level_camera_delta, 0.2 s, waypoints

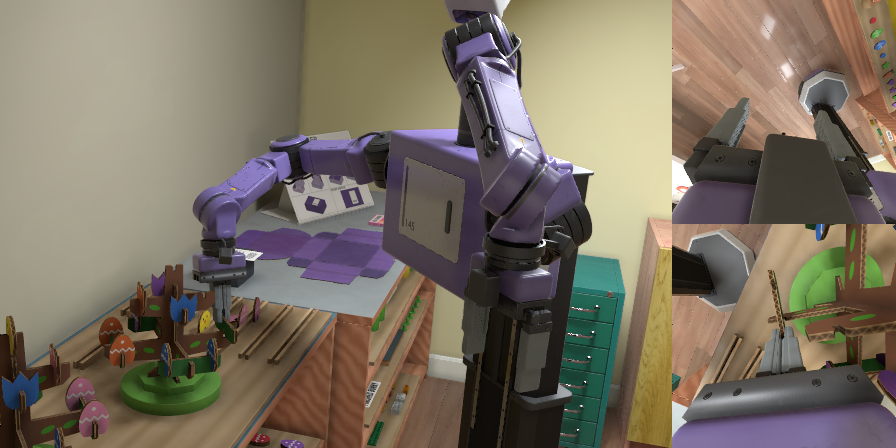R -189 632 1524, 8 98 -16, -89 0 -46, 5. L 218 411 897, 0 100 0, -44 0 90, 94. Base. Camera 1560, 2 27 96, 100 -6 0

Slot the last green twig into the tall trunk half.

R500501500502501500495 L499500500 B500500500
